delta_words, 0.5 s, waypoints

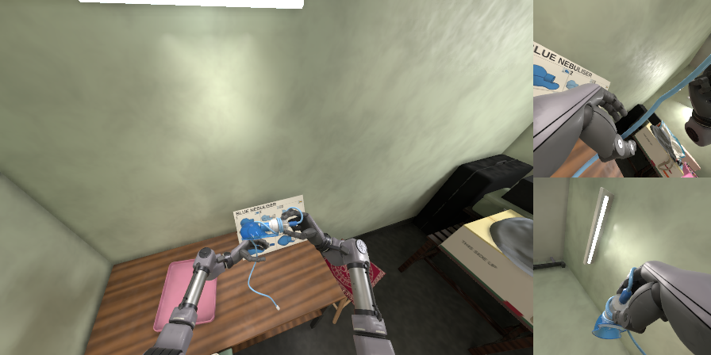R 64 487 341, -93 -26 -27, -12 -46 88, 27, tips 13 29 124, 23 71 125, 5 72 126, -12 43 56, -28 40 51. L -11 716 375, 98 9 -19, -19 5 -98, 45, tips 15 -17 124, 23 -77 125, 5 -77 125, -13 -77 121, -34 -78 109. Base. Head 6 40. Camera 1028, 0 64 77, 100 0 0

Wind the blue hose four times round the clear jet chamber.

R left 2 up 70 away 4 tipnear 1 cw 5 tipleft 5 close 14t508544477i498476492m500474489r500500500l500500500 L left 9 down 36 away 9 tipnear 13 ccw 5 tipleft 3 open 1t500500500i500500499m500499500r500500500l500500500 B500500500 E499500
